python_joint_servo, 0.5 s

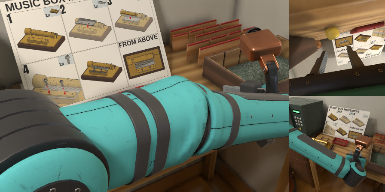R joints 15 30 84 75 85 -113, 943 5 68, 22 93 -29, -97 24 0, 52. Camera 306 -272 524, 64 52 -56, 62 -78 -2
arm.servo_j([0.259, 0.524, 1.462, 1.305, 1.478, -1.974])
arm.gripper.move(0.052)

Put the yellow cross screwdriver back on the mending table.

arm.servo_j([0.248, 0.465, 1.253, 0.822, 1.472, -1.686])
